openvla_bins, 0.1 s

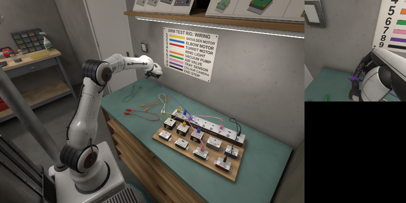R -19 -212 1261, -26 43 86, 78 -44 45, 0, tips 24 54 153, 27 81 157, 9 64 89, -14 61 80, -31 60 72. Base. Camera 731, -7 -80 -60

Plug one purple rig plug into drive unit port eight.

128 124 129 129 133 131 0 128 128 128 128 128 128 128 128 128 128 128 128 128 128 128 128 128 128
